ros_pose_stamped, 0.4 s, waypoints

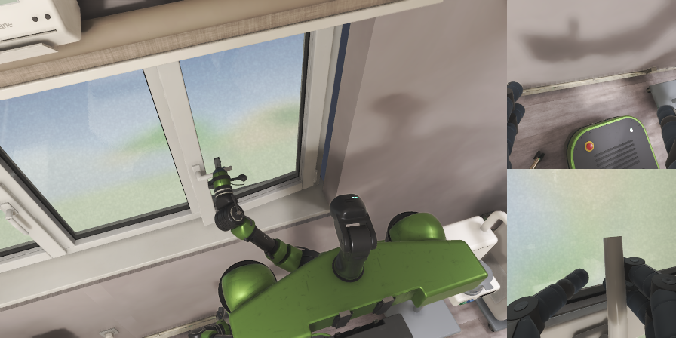R 624 189 1432, 91 -11 -39, -40 -6 -91, 15, tips 0 -11 146, 12 23 149, -12 18 148. L 295 276 805, 54 -42 -73, -34 -90 27, 126, tips 0 75 145, 12 -74 147, -12 -74 147. Camera -248 267 2551, 58 -13 -80, -29 -96 -5
right_pose: {position: {x: 0.6239, y: 0.1893, z: 1.4319}, orientation: {x: -0.586, y: 0.594, z: -0.432, w: 0.342}}
right_gripper: {position: 0.0149}
right_thumb: {thumb_x: 0.0000, thumb_y: -0.0115, thumb_z: 0.1455}
right_index: {index_x: 0.0115, index_y: 0.0229, index_z: 0.1494}
right_middle: {middle_x: -0.0115, middle_y: 0.0182, middle_z: 0.1484}
left_pose: {position: {x: 0.2950, y: 0.2761, z: 0.8052}, orientation: {x: 0.923, y: -0.119, z: 0.316, w: 0.185}}
left_gripper: {position: 0.1261}
left_thumb: {thumb_x: 0.0000, thumb_y: 0.0752, thumb_z: 0.1454}
left_index: {index_x: 0.0115, index_y: -0.0741, index_z: 0.1465}
left_middle: {middle_x: -0.0115, middle_y: -0.0741, middle_z: 0.1465}

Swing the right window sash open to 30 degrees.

right_pose: {position: {x: 0.5361, y: 0.1650, z: 1.4304}, orientation: {x: -0.613, y: 0.578, z: -0.364, w: 0.397}}
right_gripper: {position: 0.0000}
right_thumb: {thumb_x: 0.0000, thumb_y: -0.0126, thumb_z: 0.1459}
right_index: {index_x: 0.0115, index_y: 0.0013, index_z: 0.1431}
right_middle: {middle_x: -0.0115, middle_y: 0.0072, middle_z: 0.1454}
left_pose: {position: {x: 0.2945, y: 0.2755, z: 0.8056}, orientation: {x: 0.923, y: -0.120, z: 0.317, w: 0.184}}
